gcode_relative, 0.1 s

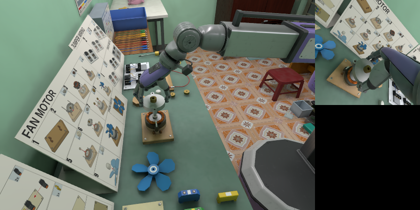R 815 31 133, 0 -1 -100, 100 2 0, 71, tips 15 3 122, 24 88 122, 6 89 123, -8 28 64, -16 31 56. Base. Camera 816 528 538, -2 -76 -65, -99 9 -7

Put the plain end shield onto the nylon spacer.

G91 G1 X0.0 Y0.4 Z-2.7 A0.0 B0.0 C0.0 S56.2
